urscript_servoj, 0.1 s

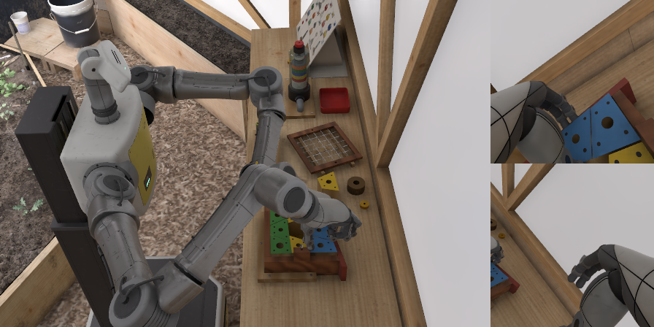R joints 65 85 -32 111 93 -80 24, 612 -384 342, 0 0 -100, 94 34 0, 66, tips 12 10 134, 25 92 135, 7 92 135, -11 43 71. L joints 91 17 -87 99 53 -88 111, 620 -146 84, 1 0 -100, -99 -10 -1, 52, tips 12 -12 134, 26 -81 135, 7 -79 135, -12 -47 60. Torso joints 646. Base. Camera 517 -1117 1268, -7 73 -69, 100 3 -7
servoj([1.1358, 1.4887, -0.5514, 1.9351, 1.6170, -1.4018, 0.4259]) # right
rq_move(94) # right
set_thumb([0.012, 0.010, 0.134]) # right
set_index([0.025, 0.092, 0.135]) # right
set_middle([0.007, 0.092, 0.135]) # right
set_ring([-0.011, 0.043, 0.071]) # right
servoj([1.5885, 0.2981, -1.5179, 1.7234, 0.9173, -1.5294, 1.9298]) # left
rq_move(126) # left
set_thumb([0.012, -0.012, 0.134]) # left
set_index([0.026, -0.081, 0.135]) # left
set_middle([0.007, -0.079, 0.135]) # left
set_ring([-0.012, -0.047, 0.060]) # left
set_torso([0.646])
set_base([0.000, 0.000, 0.0000])

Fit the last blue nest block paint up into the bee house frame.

rq_move(93) # right
set_ring([-0.011, 0.044, 0.071]) # right
rq_move(125) # left
set_thumb([0.012, -0.011, 0.134]) # left
set_index([0.026, -0.082, 0.135]) # left
set_middle([0.007, -0.080, 0.135]) # left
set_ring([-0.011, -0.046, 0.061]) # left
set_base([0.000, 0.000, 0.0004])
